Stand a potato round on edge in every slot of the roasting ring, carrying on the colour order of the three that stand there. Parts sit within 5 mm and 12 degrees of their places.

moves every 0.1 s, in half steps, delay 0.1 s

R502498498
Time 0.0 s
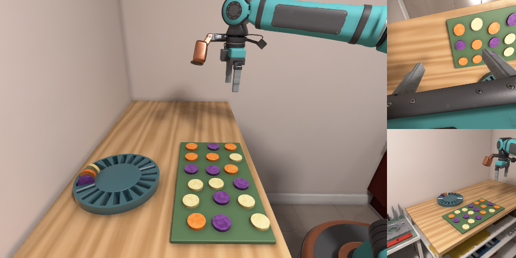C527 R534552438500600500505500400110

R502498498 B501495500
B503482500
B505466500
B506456500
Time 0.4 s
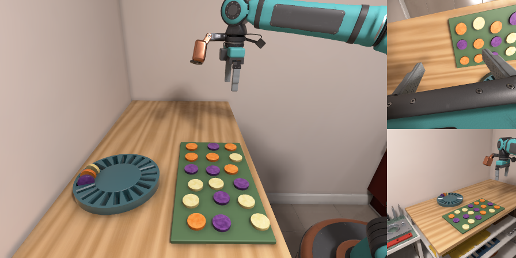C527 R533551441500600500505500400110

B506456500
B505466500
B503482500
hold
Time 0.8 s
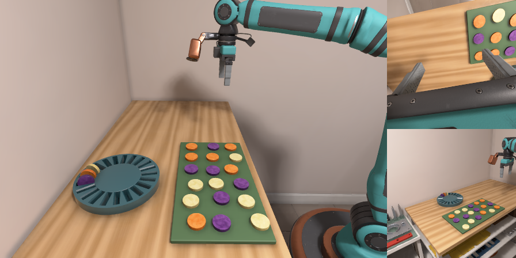C527 R530552459500600499505499400110

hold
hold
hold
hold
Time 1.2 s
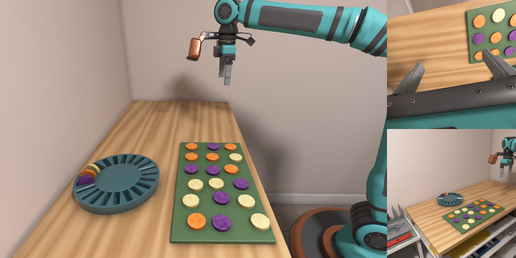C527 R530552458500600500505500400110

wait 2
E499506
E496527
E492559
E488591
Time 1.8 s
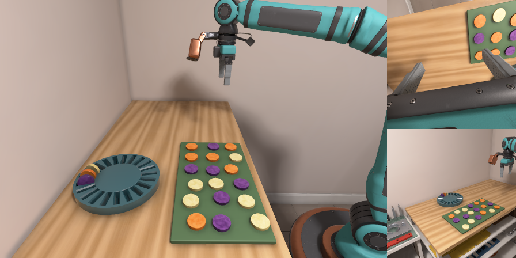C527 R530552458500600500505500400110

E486609
E486608
E489585
hold
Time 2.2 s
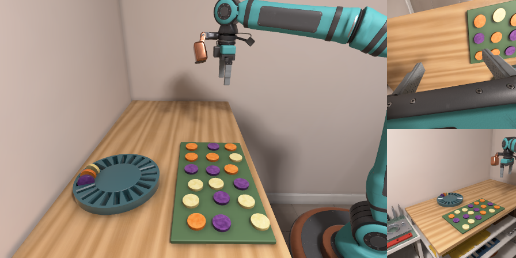C527 R530552458500600500505500400110

hold
hold
hold
hold
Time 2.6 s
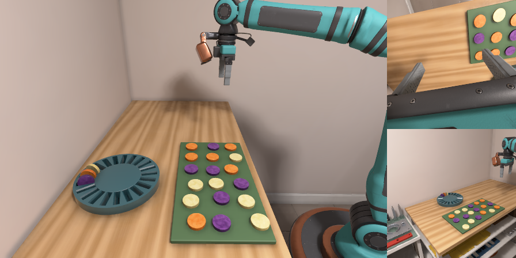C527 R530552458500600500505500400110

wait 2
R498514468500490508460
R491530433499478516460
R490542405496468524460
R489546394495466526475
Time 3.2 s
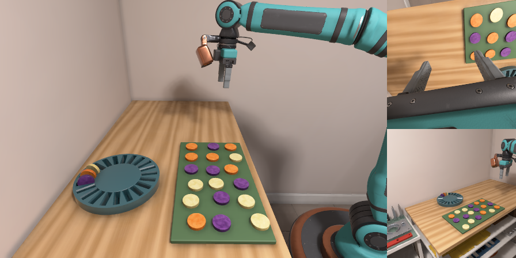C527 R529555452495600499512500401072

R486550394493464527500
R485550392492464527500
R485550393489464528500
R488552392489464528500
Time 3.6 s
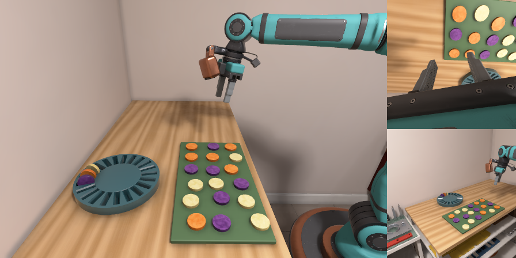C527 R526564434481598493533500406058

R487552393488464527500
R487554393487462525500
R486554394485462524500
R486556396484464523500
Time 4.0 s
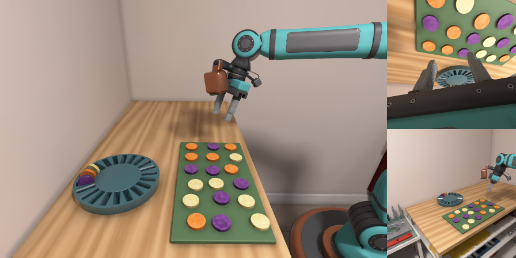C527 R523573416469593481553500415058

R488556396481464523500
R487556397479464522500
R487558398478462520500
R488560399480462519500
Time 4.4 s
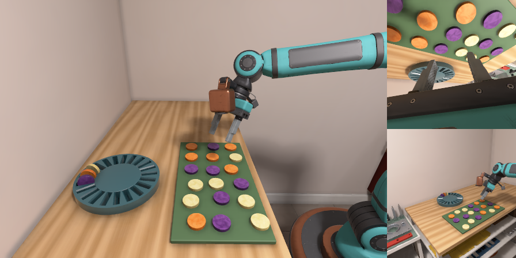C527 R521583398463586464570500428058

R488562403478464518500
R489564406477464516500
R492566421478468514500
R493562437481472511500
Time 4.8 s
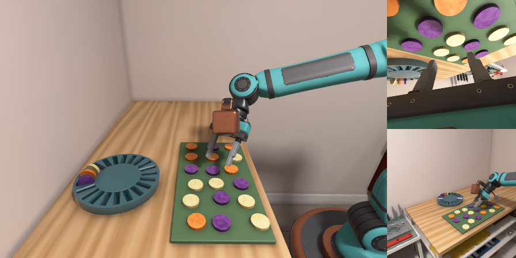C527 R518595382465577446584500445058

R496540463486482508500
R498520482
hold
hold
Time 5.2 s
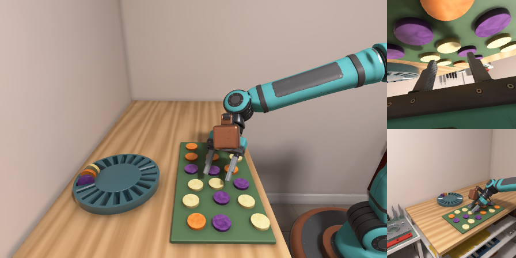C527 R517602375467571437589500454058

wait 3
R504496499
hold
hold
R502496499
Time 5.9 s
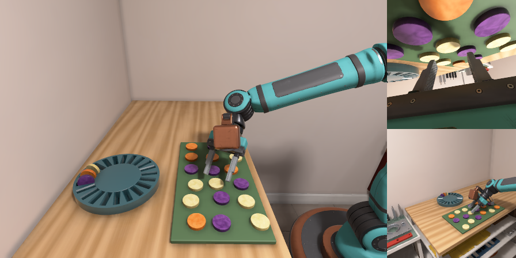C527 R518602375468571437589500454058

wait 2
R502516501489498505500
R501534502482498509500
R501538504482498509500
R501524502
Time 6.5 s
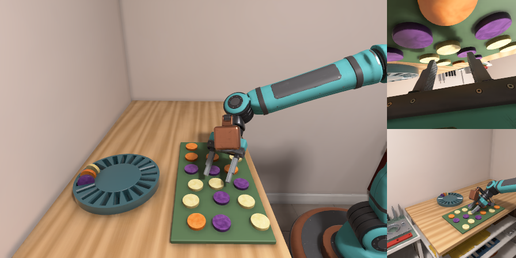C527 R518604376466567434589500455058

R502510499497500503500
hold
hold
R502498500500500500482
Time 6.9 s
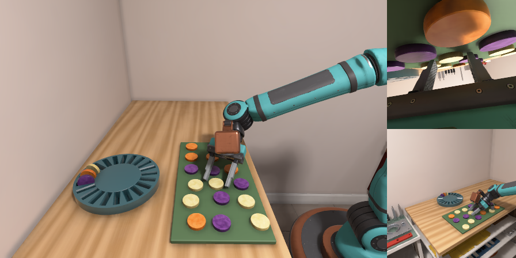C527 R518607376465563431589500455058

hold
hold
hold
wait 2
R500494500502498500500
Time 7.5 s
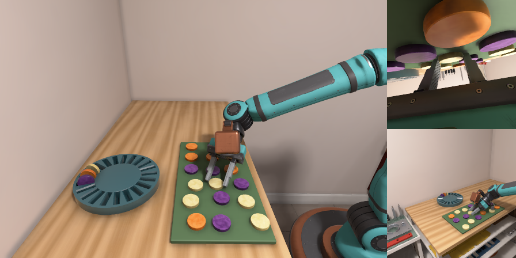C527 R518607376465563431589500455044

R487472499509492496500
R472450497519486493496
R451442493526478489500
R436448490532474489500
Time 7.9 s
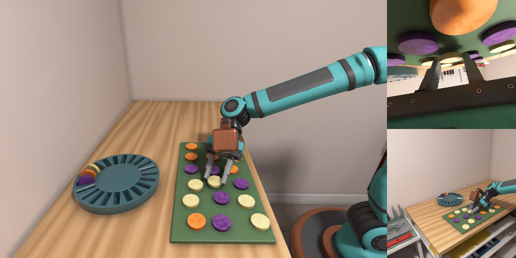C527 R516604376469567432591500458043

R424460489534472487500
R419466489535472490500
R418472491535472491500
R417476490537472492500
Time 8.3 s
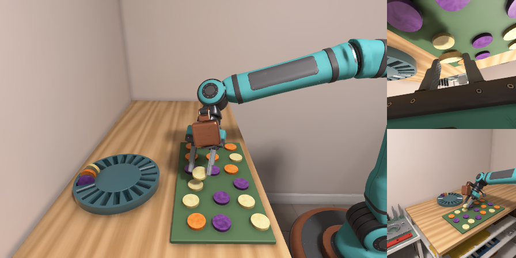C527 R503597374484581443596500473043

R417480488538472493500
R415480490538472496500
R416482489538472497500
R416484491538472501500
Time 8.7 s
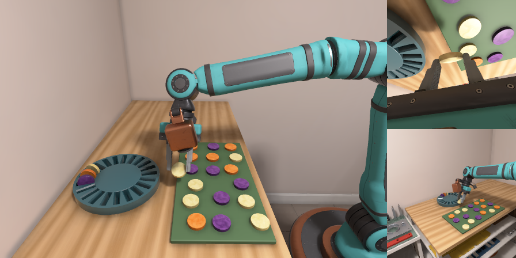C527 R489593372496592461600500490043

R414486490538472502500
R414486490538472503500
R415488490538472504500
R415490489538472505500
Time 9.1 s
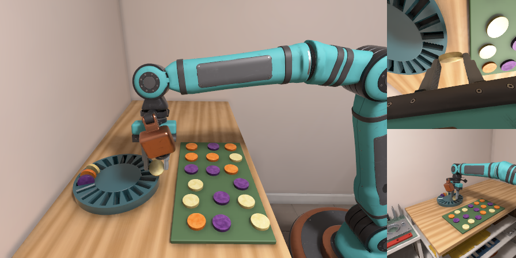C527 R474591371501598483600500507043

R415492489537470508500
R414492491537470509500
R416494493536472512500
R415494494536472513500
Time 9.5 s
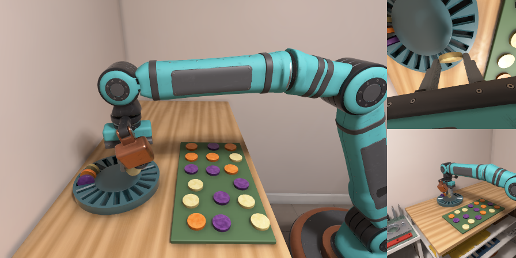C527 R458590369499600505597500525043

R413496491536472514500
R412498493537472515500
R412502492536472518500
R415508493534470518500
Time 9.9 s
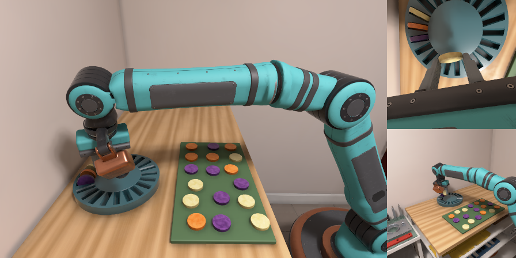C527 R443589368489596525591500541043

R421518493533470521500
R431524495529474519500
R455522497520482514500
hold
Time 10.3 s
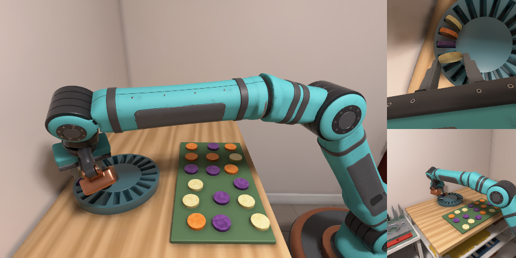C527 R429592366474588540583500556043

R496500500503496504500
hold
hold
hold
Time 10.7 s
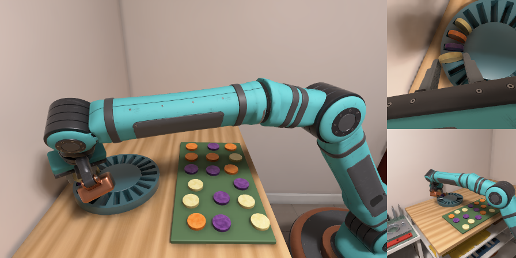C527 R426594366469585543581500559043

hold
R503496504
hold
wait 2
R503524504510500507500
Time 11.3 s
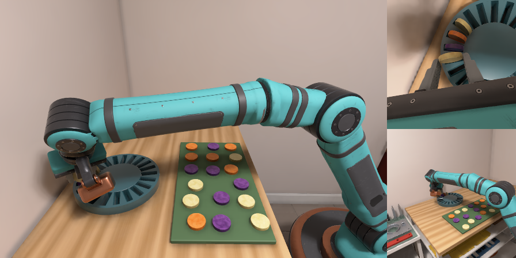C527 R426594366469585543581500559043

R503548506516502513500
R504558505516502513500
R503546504
R501528503
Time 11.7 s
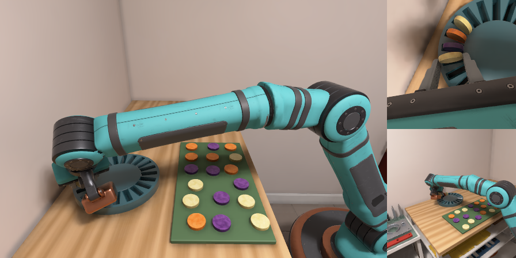C527 R426600367465580549581500558043

hold
hold
hold
R504496502500500500515
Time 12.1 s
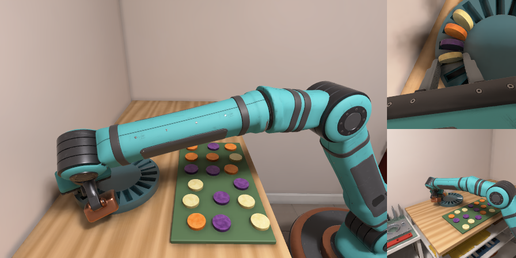C527 R426604367464579550581500558043

hold
hold
hold
R502492501498500499500
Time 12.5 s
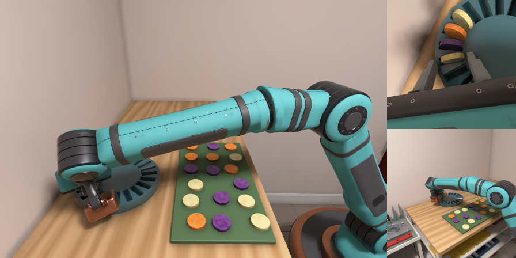C527 R426604367464579550581500558058

R512470497493500497500
R525444494488500492500
R549436486478502485500
R571448479470502479500
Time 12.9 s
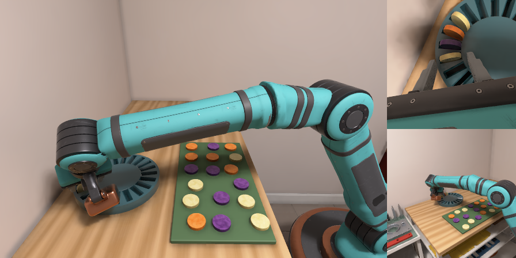C527 R428599366466582546581500558058

R585468473463504475500
R591478472462504474500
R592486471460504472500
R593488471461504472500
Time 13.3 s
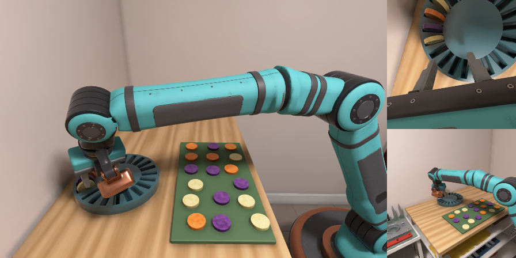C527 R442593362480594529583500556058

R594492470460504473500
R595494471459504474500
R594498470460504474500
R593500470458504472500
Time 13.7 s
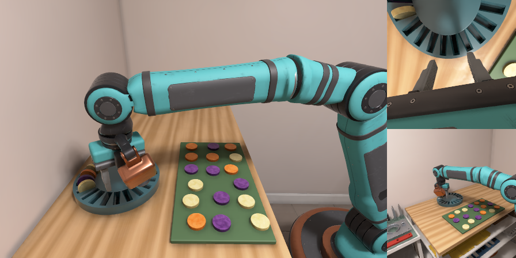C527 R458592357495600506584501554058

R594502471459504472500
R592502472460504474500
R594504471459504475500
R594506470459504474500
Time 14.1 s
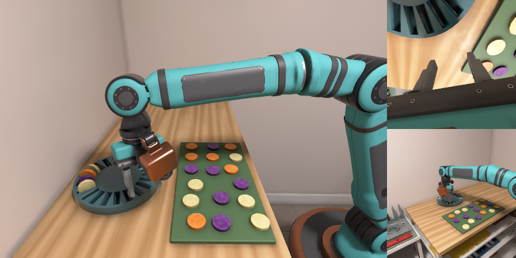C527 R474593351510598483585500553058

R593510473459504475500
R592512473459504475500
R590516473459504474500
R589520473458504475500
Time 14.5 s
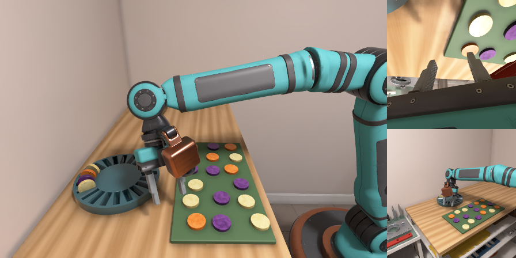C527 R489595346523589460586501551058

R581530475460502476500
R570536480464502478500
R544528487474502484500
R522516495
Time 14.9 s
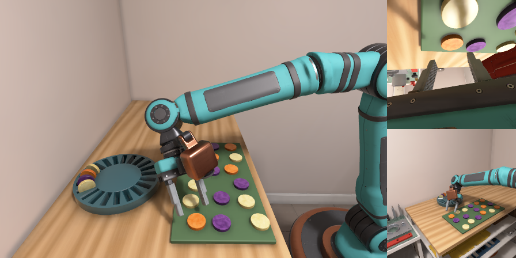C527 R502600342533573441587500549058

hold
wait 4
R501498498
hold
hold
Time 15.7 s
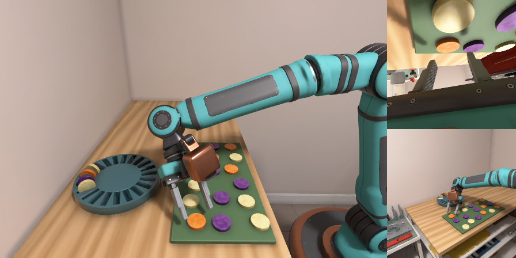C527 R504601342535570438587500549058

hold
R501518498490500497500
R501536498481502492500
R500540500482502490500
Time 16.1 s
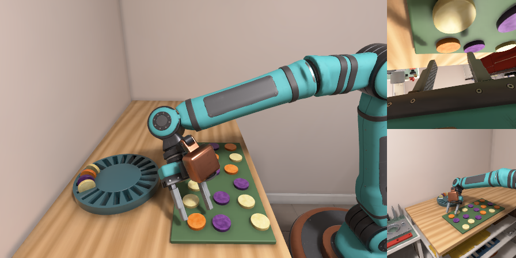C527 R504603342535568436587500549058

R500526500
hold
hold
hold
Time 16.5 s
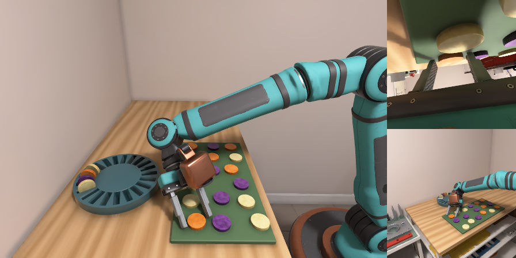C527 R504608341537563432588500548058

R502498501500500500482
hold
hold
R501498498
R496484502505498504500
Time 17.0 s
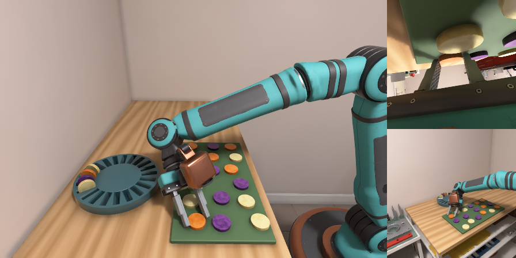C527 R503608342537563432588500548043

R486460504515494510500
R468442509526492515497
R451440513534488519500
R436450518537488522500
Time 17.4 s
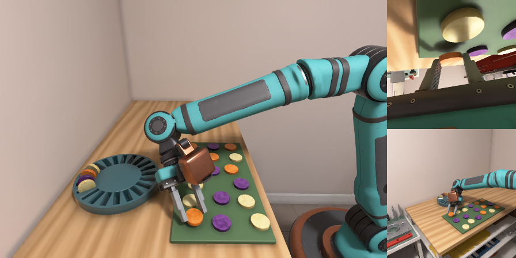C527 R501603342536569437586500550042

R426460519537486525500
R423466522536488525500
R423470521538488527500
R421476522538488527500
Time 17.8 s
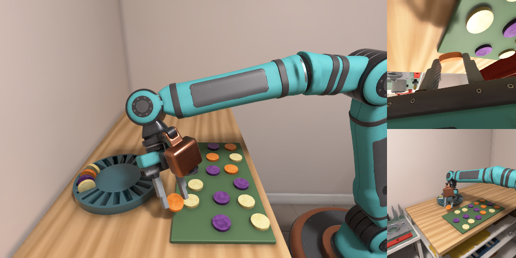C527 R489595346530585457582500557042

R420478524536486529500
R420480524535486530500
R420484523535486530500
R418484524535488530500
